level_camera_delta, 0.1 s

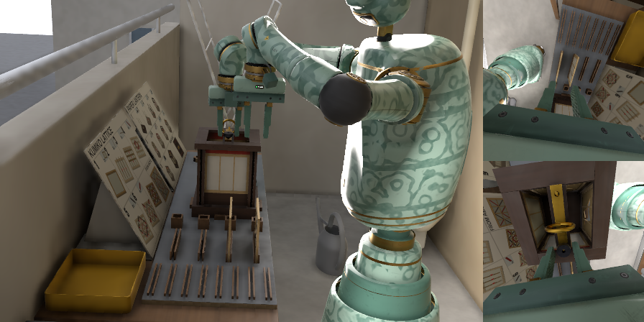R -18 406 1523, 0 100 0, 99 0 11, 34. L 48 335 1265, -1 100 1, -100 -1 1, 30. Base. Camera 1415, 1 31 95, 100 -4 0

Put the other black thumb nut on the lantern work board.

R501500500499555499500 L500500500
